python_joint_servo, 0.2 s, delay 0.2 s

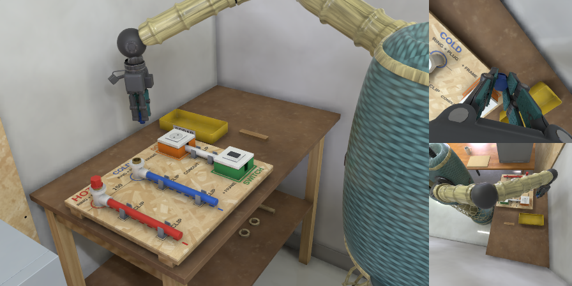R joints 115 18 48 76 -57 -67 15, 891 -79 150, 0 -1 -100, 47 -88 1, 21. Torso joints 616. Base. Camera 10 809 739, 48 -72 -50, -84 -54 -3
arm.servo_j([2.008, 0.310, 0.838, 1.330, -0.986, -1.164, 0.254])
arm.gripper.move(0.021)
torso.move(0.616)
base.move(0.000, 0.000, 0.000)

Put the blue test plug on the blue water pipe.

arm.servo_j([2.009, 0.296, 0.892, 1.409, -1.026, -1.161, 0.054])
arm.gripper.move(0.000)
